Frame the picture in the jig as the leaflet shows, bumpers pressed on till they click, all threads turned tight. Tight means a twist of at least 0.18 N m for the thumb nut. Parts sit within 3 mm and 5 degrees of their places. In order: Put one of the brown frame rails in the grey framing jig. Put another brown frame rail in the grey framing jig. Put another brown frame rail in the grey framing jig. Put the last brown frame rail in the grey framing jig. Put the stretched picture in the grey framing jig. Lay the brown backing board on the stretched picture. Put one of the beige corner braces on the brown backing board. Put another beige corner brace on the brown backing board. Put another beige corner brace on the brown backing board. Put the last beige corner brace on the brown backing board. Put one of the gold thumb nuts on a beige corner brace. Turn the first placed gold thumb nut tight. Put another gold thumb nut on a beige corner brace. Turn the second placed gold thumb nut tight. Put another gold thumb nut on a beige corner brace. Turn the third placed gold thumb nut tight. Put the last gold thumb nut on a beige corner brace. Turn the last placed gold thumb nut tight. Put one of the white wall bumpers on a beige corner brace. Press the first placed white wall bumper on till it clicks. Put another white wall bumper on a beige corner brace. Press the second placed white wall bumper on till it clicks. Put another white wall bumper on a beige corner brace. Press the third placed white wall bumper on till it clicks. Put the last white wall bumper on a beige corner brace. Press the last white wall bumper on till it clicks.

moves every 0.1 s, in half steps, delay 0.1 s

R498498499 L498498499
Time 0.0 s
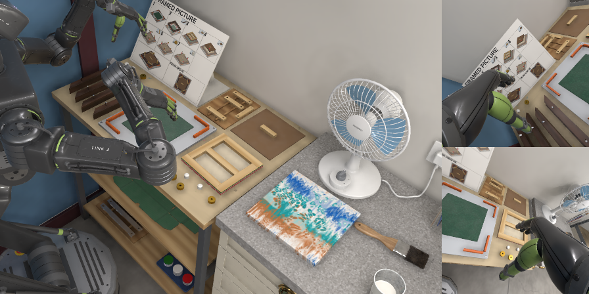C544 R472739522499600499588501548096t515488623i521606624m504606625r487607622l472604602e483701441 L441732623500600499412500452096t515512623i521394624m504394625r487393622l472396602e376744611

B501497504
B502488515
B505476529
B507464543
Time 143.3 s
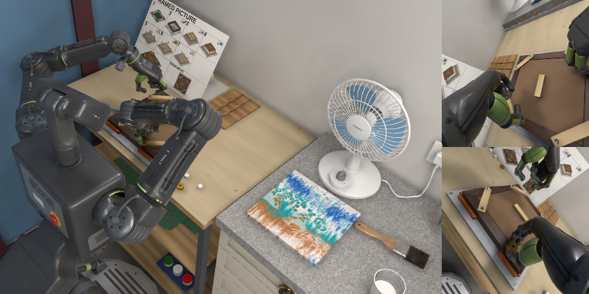C544 R462780542500600499543501590017t515529625i524561626m506561626r490541557l478541552e507698476 L463768588500600500400500503018t516476607i517430608m506457574r490460566l479461560e368742581

R500498497500540497500t500497500i500503500m500503500
R501498498501516498500t500495500i500504500m500504500
Rt500495500i500507499m500506499r500499502l500500502
Rt500498500r499501505l500500503
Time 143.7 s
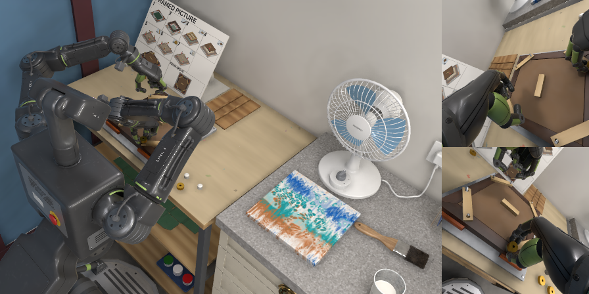C544 R461780542500600500564500577025t515525625i524565626m506566626r491540557l478540552e503701482 L463768588500600500400500503018t516476607i517430608m506457574r490460566l479461560e368742581

R500498497498498499500t500501500i500503500m500502500r499500505e505508504
R500498497498482499500r500499504e527526501
R500500497500460500500i500499500m500499500r500499503l500500502e549536490
R501500496500432500500
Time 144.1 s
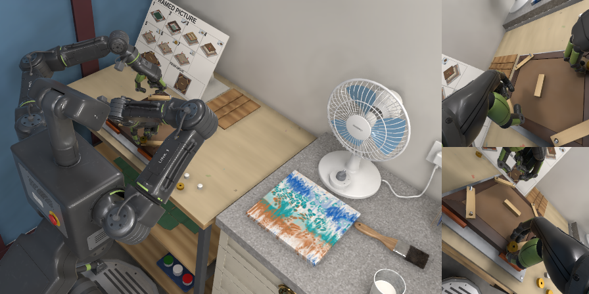C544 R461780542501600499556501583029t515525625i524569626m506569626r490539563l478540555e506703482 L463768588500600500400500503018t516476607i517430608m506457574r490460566l479461560e368742581

R500498497500406500500r500500502
R500498497500402500500l501500502
R501498498502410501500r500501502e557538461
R500498497502416501500l501499502
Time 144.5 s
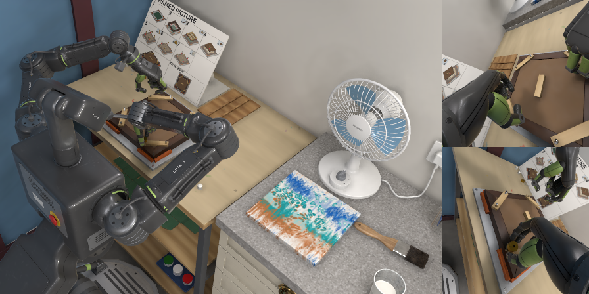C544 R461780542501600498494502600028t515525625i524568625m506569626r490539565l478540558e521711474 L463768588500600500400500503018t516476607i517430608m506457574r490460566l479461560e368742581

R500498497502420501500
R501498498499424502500
R501498498500424500500e516552505
R500498497502422501500
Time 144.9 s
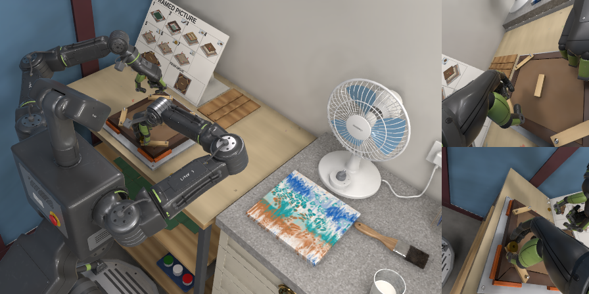C544 R461780542501600498434502576028t515525625i524568625m506569626r490540566l479539559e529723471 L463768588500600500400500503018t516476607i517430608m506457574r490460566l479461560e368742581

R500498497502420501500
R501498498500412500500
R501498498500400500500e461552559
R498498499500394500500
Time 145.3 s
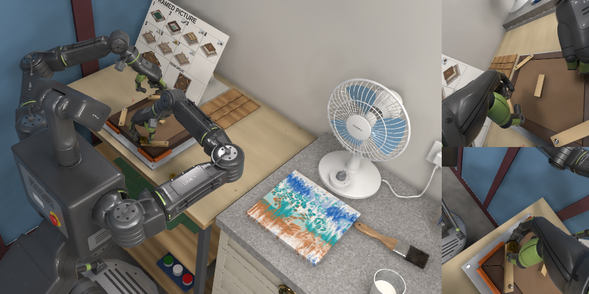C544 R461780542500600499402500519028t515525625i524568625m506569626r490540566l479539559e526737479 L463768588500600500400500503018t516476607i517430608m506457574r490460566l479461560e368742581

R498498499501392498500t500502500i500499500m500498500e431518568
R500500497501404498500t500506500i500495500m500494500e430500559
R500498497500426500500e440486547 Le497496498
R500496497500470500500t500501500i500495500m500494500
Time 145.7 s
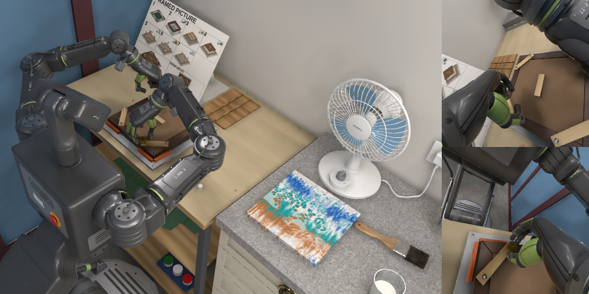C544 R461780542499600499412499452021t516528625i524565625m506564626r490540566l479539559e513739491 L463768588500600500400500503018t516476607i517430608m506457574r490460566l479461560e368742581

R500498497501518498500i500495500m500494499
R501502496501558496500i500495500m500494499e543488465
R502500497500588497500t500504499i500499500m500499499
R502498497501606498500t501509498i499499499m500497499r500500499e566470433
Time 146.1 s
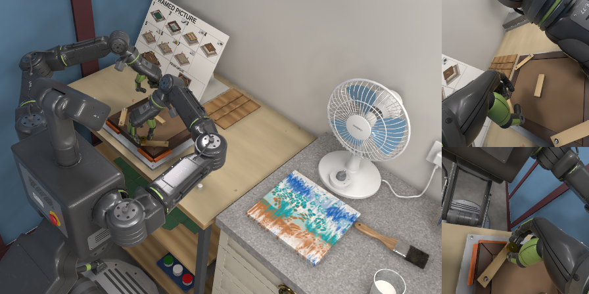C544 R461780542501600499401500486019t514527625i524561626m506561626r490540566l479539559e520736485 L463768588500600500400500503018t516476607i517430608m506457574r490460566l479461560e368741581

R502498497501610498500t502514497i499497499m500495498r500500497l500500498
R501498498502602501500t503515496i498494498m500492497e534434441
R500498497502592501500r500500497l501500497
R498496496502582501500r500500497
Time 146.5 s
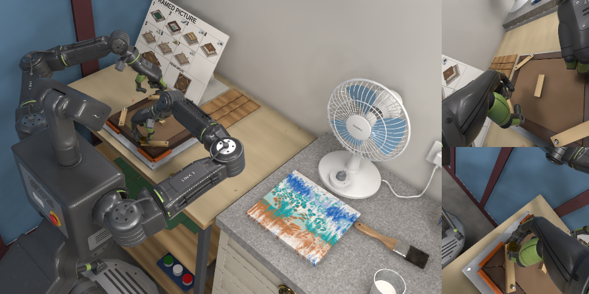C544 R461780542501600498418501557017t515529624i524561625m506561626r490540563l479539557e528724472 L463768588500600500400500503018t516476607i517430608m506457574r490460566l479461560e368742581

R498496496502574501500r500500497l501501498e472400478
R498496496500570500500i499494498r500500497l500500498
R498498496501566498500
R498498496501566498500r500500497l500500498e445432502
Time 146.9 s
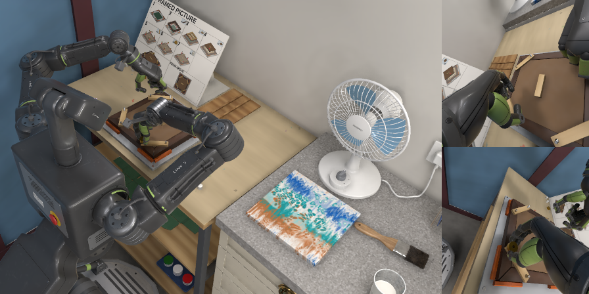C544 R461780542500600498453502588017t515529624i524561625m506561626r490540560l479539555e523708469 L463768588500600500400500503018t516476607i517430608m506457574r490460566l479461560e368741581

R498498496500568500500e469478514
R500498497500572500500e483508525
R500498497501580498500r500501498l500501498
R500498497501594498500
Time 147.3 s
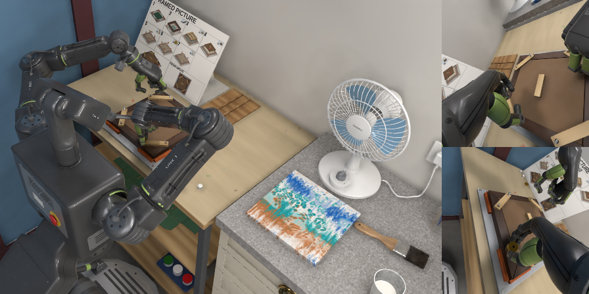C544 R461781542499600498503502600017t515529624i524561625m506561626r491540558l479540553e515701471 L463768588500600500400500503018t516476607i517430608m506457574r490460566l479461560e368742581

R497496498501592498500t501506498i499497499m500496498r500501500l500500499e439496551
R497496498500574497500t499500500i500499500m500499500r500499501l500499501e465524551
Rt500498500i500502500m500502500e500542536
R500498497500488500500t501496500i500504500m500504500e538554510
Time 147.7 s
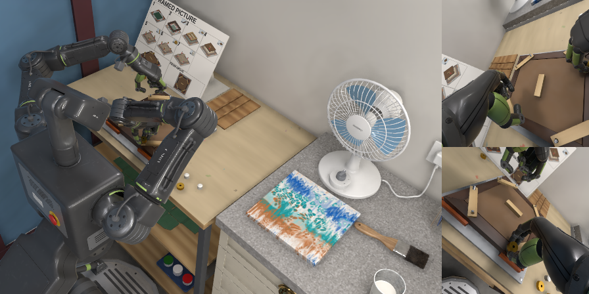C544 R461780542500600499559501581020t514528624i524562626m506563626r491540558l478540552e506703482 L463768588500600500400500503018t516476607i517430608m506457574r490460566l479461560e368741581

R501498496500446500500t501495500i500506500m500506499r500500502l501500502e566554484
R501498496500414500500t501498500i500505500m500506499r500500502l500500503
R500498497500402500500m500503499r500501504
R501498498502406501500i500501500r500500504l500501504
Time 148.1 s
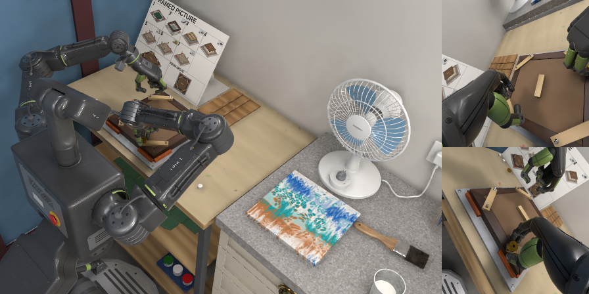C544 R461780542501600498508502600029t515525624i524568625m506570625r491540560l478539555e521714475 L463767588500600500400500503018t516476607i517430608m506457574r490460566l479461560e368741581

R501498498502412501500m500499500r500499503l500500503e546536465
R500496497502418501500r499500502
R500496497502422501500r499500502l500500501
R501498498502424501500l501500501e516550502
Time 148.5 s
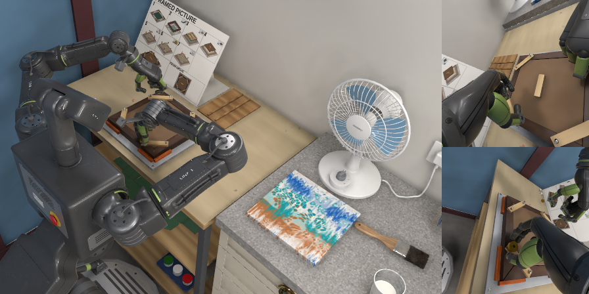C544 R461780542501600498454502589029t515525624i524569625m506569625r490540564l478539558e528719471 L463768588500600500400500503018t516476607i517430608m506457574r490460566l479461560e368742581

R501500498500422500500r500500502
R501498498500420500500l500500501
R500498497500414500500
R500498497502404501500e465552554
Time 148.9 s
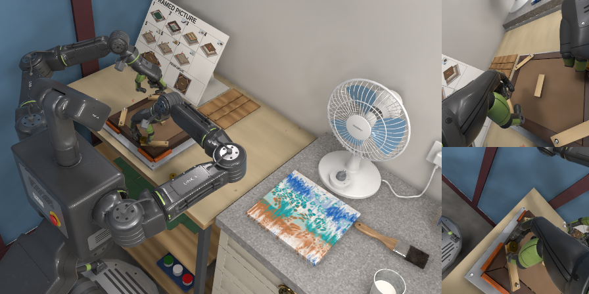C544 R461780542500600498412501548029t515525624i524569625m506569625r490540566l478540559e530732473 L463768588500600500400500503018t516476607i517430608m506457574r490460566l479461560e368741581

R498500499502396501500l501499500
R500498500501392498500e430520572
R500498497501400498500t500505500i500495500m500495500e427496567
R498498496500422500500e437480550
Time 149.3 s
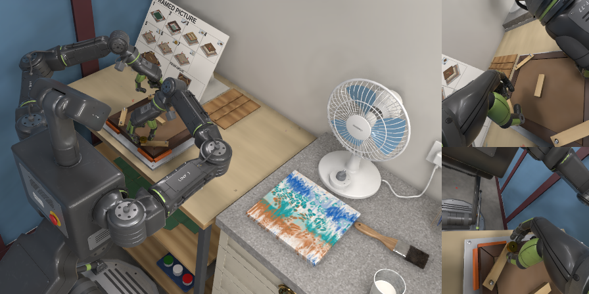C544 R461780542500600499403500474028t515525624i524568625m506569625r490540566l479539559e520741486 L463768588500600500400500503018t516476607i517430608m506457574r490460566l479461560e368741581

R501498496501460498500t500505500i500494500m500495500e466472524
R502498497501508498500t499500500i500494500m500495500
R501500498500550497500i500494500m500495500
R501500498500584497500t499502500i500499500m500499500
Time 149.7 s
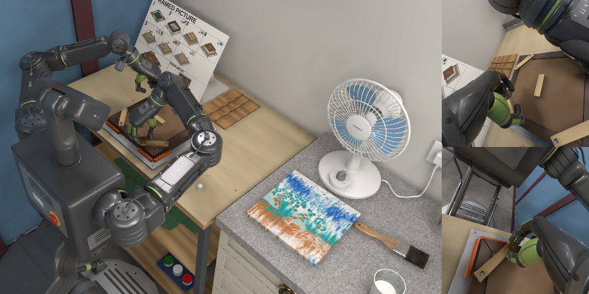C544 R461780542500600499409499459020t515527625i524561626m506562626r490540566l479539559e514737490 L463768588500600500400500503018t516476607i517430608m506457574r490460566l479461560e368742581

R501500498501602498500t501508498i499498499m500499499r500501499
R502498497503610500500t502513497i499496498m500497498r500500497l500501498e560464430
R501498498502604501500t503515496i498493498m500494497l501500497
R500498497502592501500r500500497l501500497e519424451
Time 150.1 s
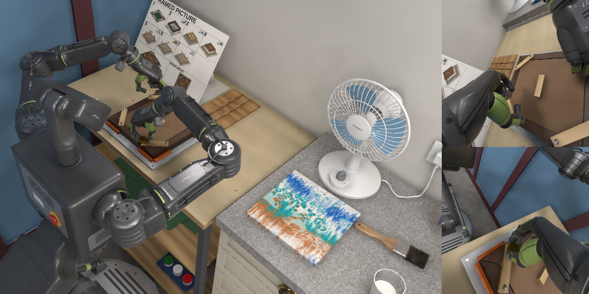C544 R461780542501600499409501540017t514529624i524561626m506562625r490540564l479539558e528730475 L463768588500600500400500503018t516476607i517430608m506457574r490460566l479461560e368742581

R500496497502584501500t503513497i498493498r500500497l501500497
R500496497502576501500r500500497
R500496497500572500500r500500497l500500498
R498498496500568500500r500501497l500500498
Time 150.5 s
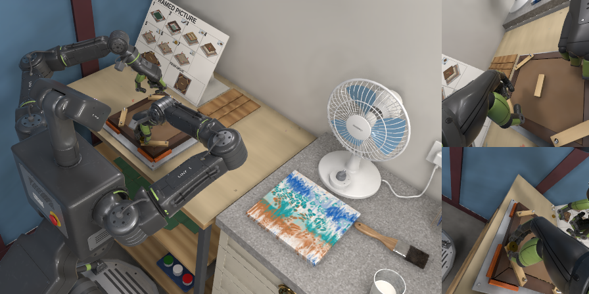C544 R461780542500600498446501584017t515530625i524561626m506562625r490539560l479539554e524711469 L463768588500600500400500503018t516476607i517430608m506457574r490460566l479461560e368742581

R498498496500570500500e459446506
R500498497500574500500r500501498l500501498e479492519
R501498498501578498500e490524535
R500498497500588500500
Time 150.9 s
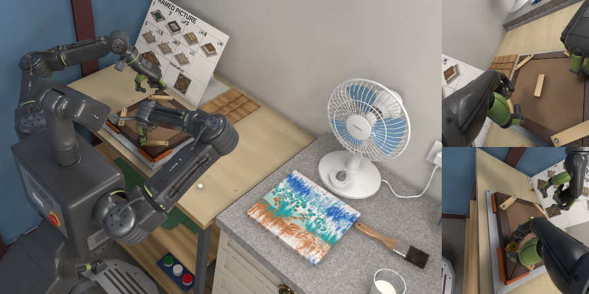C544 R461781542500600499490501599017t515530625i524561626m506562625r490540558l479540552e519705471 L463767588500600500400500503018t516476607i517430608m506457574r490460566l479461560e368741581

R500496497500600500500t503511497r500501499l500501499
R500496497501592498500t501505499i499497499m500497499e438498553
R500496497500572497500t499500500i500501500m500501500r500500501l500500501e461526549
R500498497498542499500t500498500i500503500m500503500r500499501l500499501
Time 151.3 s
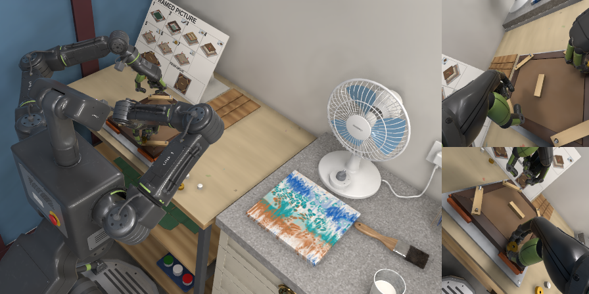C544 R461780542500600500553500585018t514529625i524562626m506563625r491541557l478541551e510705480 L463768588500600500400500503018t516476607i517430608m506457574r490460566l479461560e368741581

R501498496500518500500t501496500i500504500m500504500e492514517
Rt501495500i500507500m500505500r500500502l501499502
R500498497t501497500i500505500m500503500r500498503l501499504
Rt500499500i500502500r500500505l500499503
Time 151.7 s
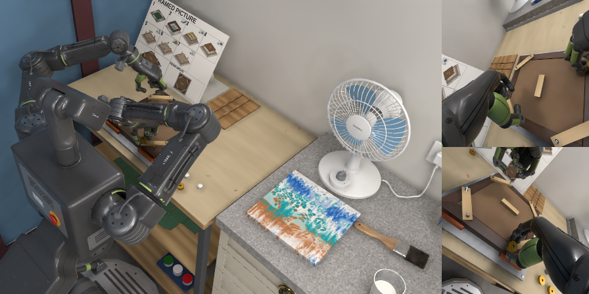C544 R462780542500600500564500577029t515524625i524569626m506568625r491540560l479539554e508709484 L463768588500600500400500503018t516476607i517430608m506457574r490460566l479461560e368741581

R500498497498484499500t500501500e517520498
R500498497498460499500r500500503l500500502e543538488
R501500496499434502500
R501500496499410502500r499500502
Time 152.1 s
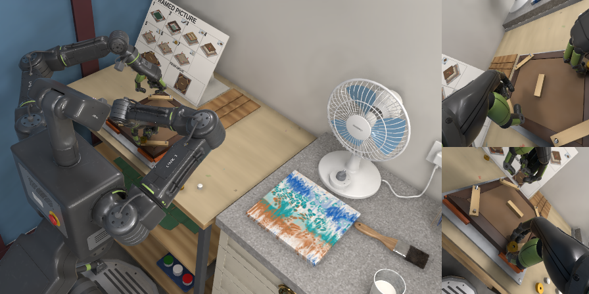C544 R461780542501600498547501589029t515525625i524569626m506568625r491540564l478539557e512713483 L463768588500600500400500503018t516476607i517430608m506457574r490460566l479461560e368742581

R500498497502400501500l500500502e567534448
R500496497502404501500
R500496497502410501500r500501501
R498498499502416501500
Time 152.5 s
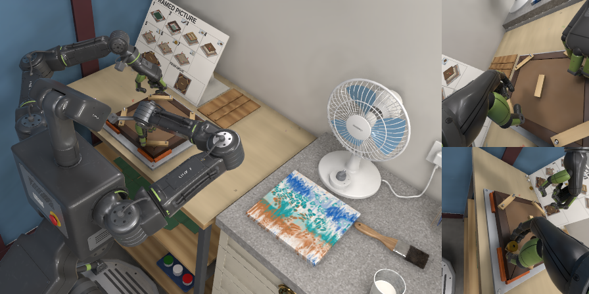C544 R461780542501600498470502595028t515525625i524569626m506568625r490540565l478539559e528722472 L463767588500600500400500503018t516476607i517430608m506457574r490460566l479461560e368741581

R501498498502418501500
R501498498500420500500e509546505
R501498498500420500500
R500498497500418500500
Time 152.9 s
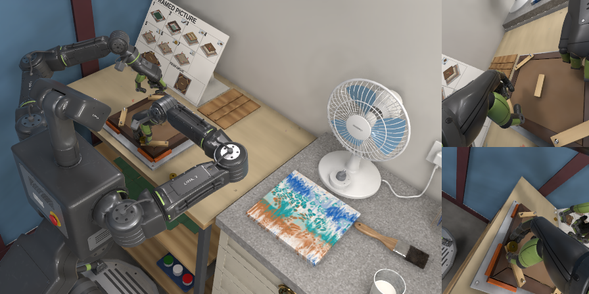C544 R461780542501600499426502568028t515525625i524569626m506568625r490540566l478539559e530730471 L463768588500600500400500503018t516476607i517430608m506457574r490460566l479461560e368742581

R500498497500408500500
R500498497500398500500e455538556
R500498497500392500500
R498498499500392500500t500506500i500493500m500495500e427504570
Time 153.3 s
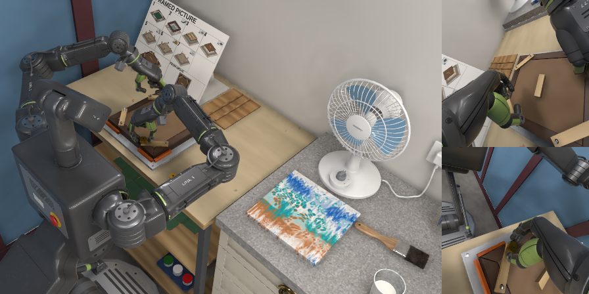C544 R461780542501600499400501504028t515525625i524569626m506568625r490540566l478539559e525740480 L463768588500600500400500503018t516476607i517430608m506457574r490460566l479461560e368742581

R498498499500410500500e431476558
R500500497500438500500t500506500i500493500m500495500e450472534
R501500496501484498500t500501499i500493499m500495500
R500498497501530498500i500498499m500495500
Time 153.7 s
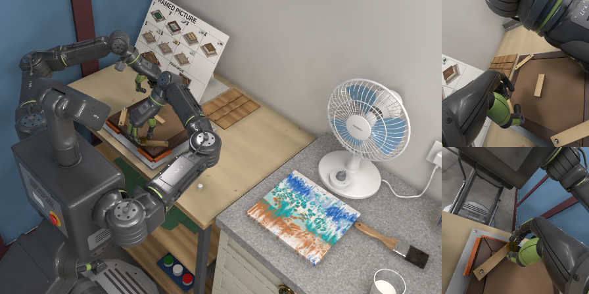C544 R461780542499600499413499451020t516527625i524561626m506562625r490540566l478539559e513739491 L463768588500600500400500503018t516476607i517430608m506457574r490460566l479461560e368742581

R502498497500570497500m500495500
R502500497500596497500t500509498i499496499m500499499
R502498497501606498500t501514497i498493498m500497497r500500498l501501498
R501498498501608498500t502517496i498491497m499494496r500500497e553454433
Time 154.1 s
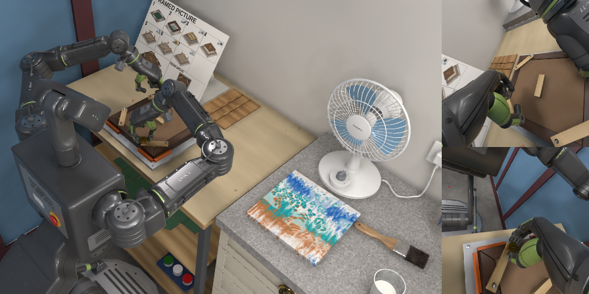C544 R461780542501600499401501512018t514528624i524561626m507562626r490541565l478539559e525737480 L463768588500600500400500503018t516476607i517430608m506457574r490460566l479461560e368742581

R501498498502598501500r500500497l501501497
R500498497502588501500t504514496r500500497
R500498497502582501500r500500497l500500498e495416471
R500498497501576498500r500500497l500500498
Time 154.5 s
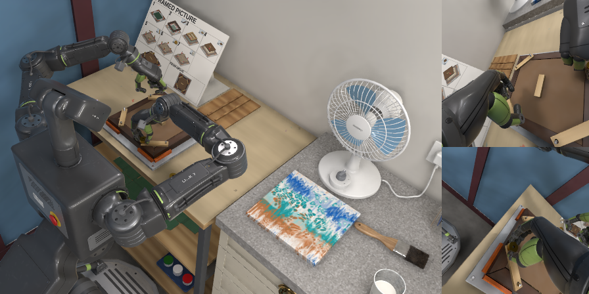C544 R461781542500600499431501572017t514529624i524560625m506561625r490540562l479540555e529722471 L463768588500600500400500503018t516476607i517430608m506457574r490460566l479461560e368742581

R500498497500570500500
R500498497500572500500t503510498i499493498m500495498r500501497l500501498e468442502
R499498494500576500500t503511497i498492498l500501498e475484519
R500498497500582500500t503513497m500494498r500501497l500501498e481508531
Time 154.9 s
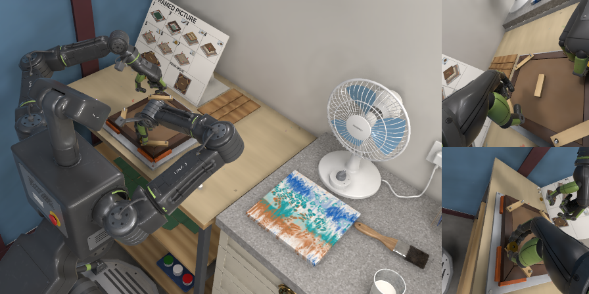C544 R461781542501600498478502598017t515529624i524561626m506562625r490541558l478541553e523710471 L463768588500600500400500503018t516476607i517430608m506457574r490460566l479461560e368741581

R500498497500590500500t503514496i498490497m500493497l500501498
R500498497501600498500r500501498
R498498496501594498500t502507499i499495499m500497499r500501500
R498498496501576498500t499500500i499500500m500501500r500500501l500499501e453514550
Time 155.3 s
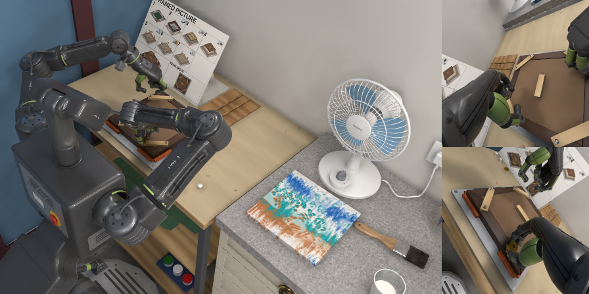C544 R461781542500600499537501593016t514529624i524560626m506562625r490542556l478542551e515708478 L463768588500600500400500503018t516476607i517430608m506457574r490460566l479461560e368741581

R500498497498538499500t500498500i499503500m500502500e490544535
R500498497497490500500t501496500i500504500m500504500
R501498496497446500500t501495500i500508500m500505500r500499502l500500502
R501498496500414500500t501497500i500506500m500505500r500499504l501499504
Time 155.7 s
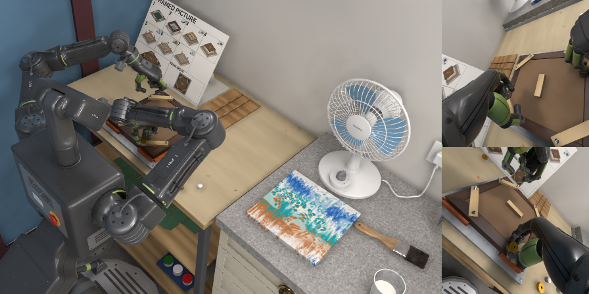C544 R461780542500600499549501587024t514526625i524564626m506565626r490542557l478541552e512713484 L463768588500600500400500503018t516476607i517430608m506457574r490460566l479461560e368741581

R501498496500402500500t501500500i500503499m500502500l501499503
R501498496500404500500l500500502
R500498497502408501500r500500502l500500502
R500498500502412501500
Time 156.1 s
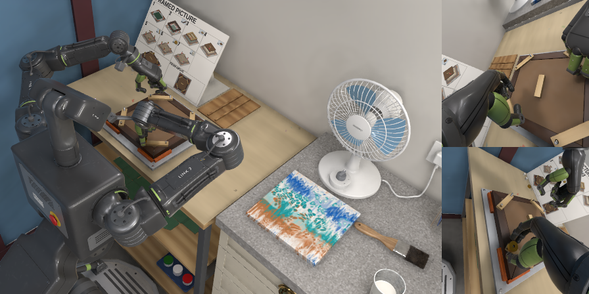C544 R461781542501600498482502598029t515525625i524569625m506569626r490541561l478540556e526720474 L463768588500600500400500503018t516476607i517430608m506457574r490460566l479461560e368741581

R501498498502418501500r500500502l500500502
R500498497499420502500r500500502l500500502e510544503
R500498497499420502500
R501498498502418501500r500500502
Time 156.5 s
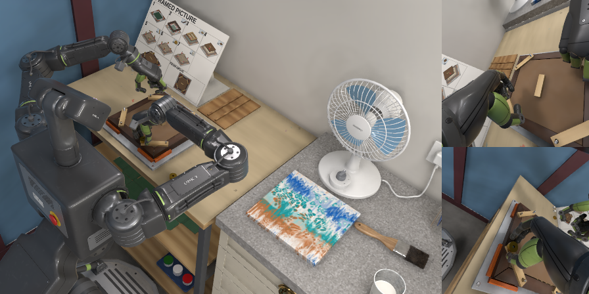C544 R461780542501600498423501564028t515525625i524569625m506569626r490541564l478540559e530732472 L463767588500600500400500503018t516476607i517430608m506457574r490460566l479461560e368741581

R501500498500410500500l501499501e475552541
R500498497500400500500m501500500
R498498499500394500500
R500498497500392500500t500503500i500498500m500497500e429506566
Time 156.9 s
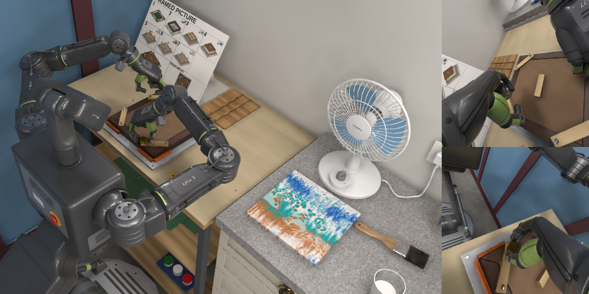C544 R461780542500600499400500497028t515525625i524569625m506568626r490541566l479539560e522742483 L463768588500600500400500503018t516476607i517430608m506457574r490460566l479461560e368741581

R500498497500406500500t500505500i500496500m500494500e432476553
R500498497501430498500t500505500i500496500e442470544
R500498497501474498500t499500500i500495500m500494500
R500496497501520498500i500496500m500494499
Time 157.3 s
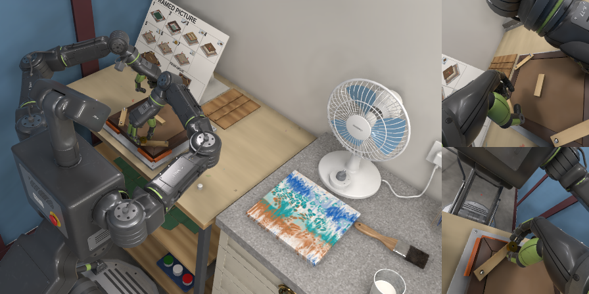C544 R461780542500600499414499450022t516527625i524565625m506563626r490541566l479539560e513739491 L463767588500600500400500503018t516476607i517430608m506457574r490460566l479461560e368742581

R502500497501564498500t499500499i500495500m500494499
R502500497501592498500i500495500m500500499
R502498497500606500500t501506499i499499499m500499499e568478431
R502498497500610500500t502511498i499498499m500496498r500500499l500500498
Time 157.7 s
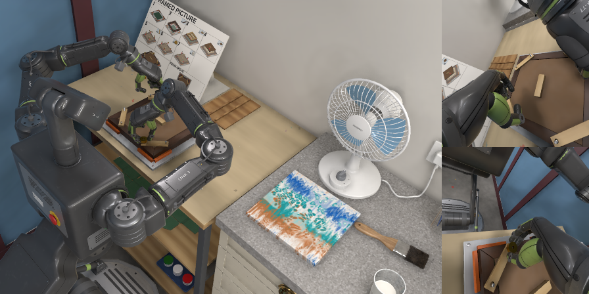C544 R461780542500600499400500498020t514526624i524560626m507561625r490541566l479539560e521739484 L463768588500600500400500503018t516476607i517430608m506457574r490460566l479461560e368741581

R501496498500602500500t503516496i499496498m499492497r500500497
R500496497502588501500i499494498l501500497e516428457
R498496496503582500500t502513497r500500497
R498496496503576500500r500500497l501501498
